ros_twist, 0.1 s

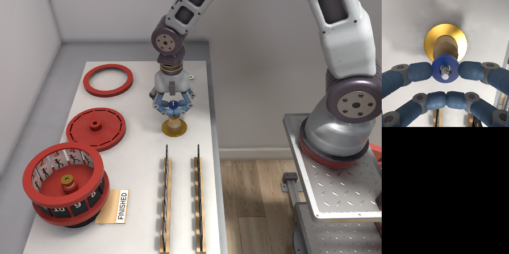R 708 -125 112, 0 -1 -100, -100 -3 0, 24, tips 18 -20 131, 18 21 131, -18 6 130, -18 -6 130. Base. Camera 677 619 807, -2 -70 -72, -100 3 0

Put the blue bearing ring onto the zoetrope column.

twist: {linear: {x: 0.000, y: 0.000, z: 0.000}, angular: {x: 0.00, y: 0.00, z: 0.00}}
gripper: {position: 0.009}
thumb: {thumb_x: 0.000, thumb_y: 0.000, thumb_z: 0.000}
index: {index_x: 0.000, index_y: 0.000, index_z: 0.000}
middle: {middle_x: 0.000, middle_y: 0.000, middle_z: 0.000}
ring: {ring_x: 0.000, ring_y: 0.000, ring_z: 0.000}
cmd_vel: {linear: {x: 0.000, y: 0.000}, angular: {z: 0.00}}
